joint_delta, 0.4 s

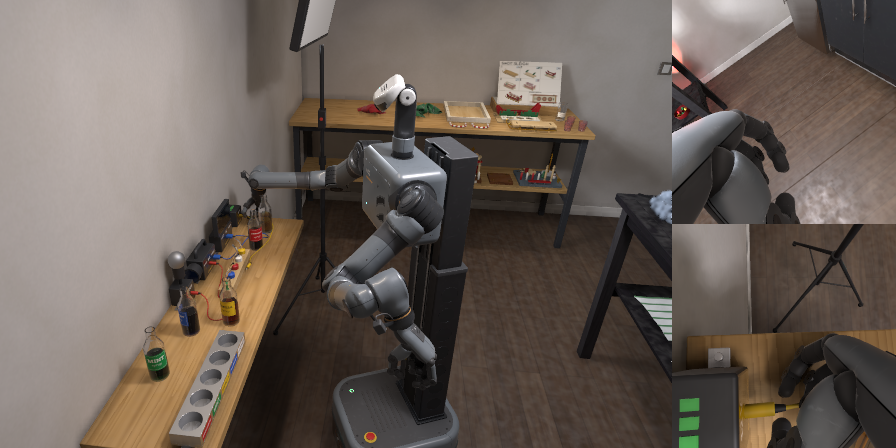R joints 5 50 11 65 48 -77 128, 470 -671 30, 66 24 -72, -60 -40 -69, 10, tips 17 27 109, 25 63 109, 6 44 75, -13 40 66. L joints 47 0 74 114 -70 -104 61, 258 581 250, 26 3 -96, 85 -49 22, 10, tips 17 -28 108, 26 -65 109, 6 -44 75, -13 -41 67. Torso joints 717. Base. Camera 630 1294 1084, -24 -84 -49, -96 28 1

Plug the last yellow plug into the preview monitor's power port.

R454509536555512474503499t500501499i500501501m500500501r500501500 L500500500501500500499501t500500500i500500500m500500500r500500500 B500500500
